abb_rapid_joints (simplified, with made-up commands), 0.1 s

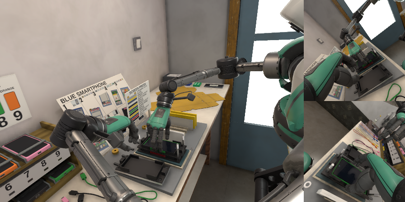R joints 86 30 -87 90 103 -55 -38, 477 39 70, 1 2 -100, -2 100 2, 67, tips 15 6 124, 24 88 125, 6 88 125, -10 41 65, -22 39 59. L joints 59 51 -37 84 118 -85 -66, 505 201 166, 1 -35 -94, 1 94 -35, 13, tips 15 -33 124, 24 -61 125, 6 -61 125, -10 -41 66, -21 -39 59. Torso joints 259. Base. Camera 198 558 494, 47 -79 -38, -87 -48 -9
T_ROB_R: MoveAbsJ [85.9,29.8,-87.4,90.3,103.3,-55.1,-38.1], v10, fine, tool0;
T_ROB_R: g_MoveTo 67.2;
T_ROB_R: Set_thumb [15.0,5.6,124.5];
T_ROB_R: Set_index [23.8,87.8,125.4];
T_ROB_R: Set_middle [6.3,87.8,125.2];
T_ROB_R: Set_ring [-9.9,41.1,65.1];
T_ROB_R: Set_little [-21.6,39.5,58.8];
T_ROB_L: MoveAbsJ [58.5,51.4,-37.2,84.1,117.7,-85.3,-66.5], v10, fine, tool0;
T_ROB_L: g_MoveTo 13.1;
T_ROB_L: Set_thumb [15.0,-32.9,124.1];
T_ROB_L: Set_index [23.7,-60.8,124.9];
T_ROB_L: Set_middle [5.7,-61.2,125.1];
T_ROB_L: Set_ring [-10.0,-40.6,65.6];
T_ROB_L: Set_little [-21.1,-39.5,59.2];
Set_torso [259.1];
Set_base [0.0,0.0,0.0];

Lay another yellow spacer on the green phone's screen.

T_ROB_R: MoveAbsJ [87.0,30.0,-86.6,90.8,103.8,-56.4,-37.4], v50, fine, tool0;
T_ROB_R: g_MoveTo 77.9;
T_ROB_R: Set_thumb [15.0,-0.4,124.5];
T_ROB_R: Set_index [23.8,93.8,125.3];
T_ROB_R: Set_middle [6.3,93.8,125.2];
T_ROB_R: Set_ring [-9.9,40.1,65.8];
T_ROB_R: Set_little [-21.4,39.5,59.0];
T_ROB_L: MoveAbsJ [58.6,51.0,-37.4,84.7,117.2,-84.8,-65.7], v30, fine, tool0;
T_ROB_L: g_MoveTo 8.7;
T_ROB_L: Set_thumb [15.5,-39.4,122.6];
T_ROB_L: Set_index [23.2,-58.8,124.4];
T_ROB_L: Set_middle [5.7,-58.2,124.1];
T_ROB_L: Set_ring [-10.1,-40.6,65.6];
T_ROB_L: Set_little [-21.5,-39.4,58.6];
Set_base [0.2,0.1,0.0];
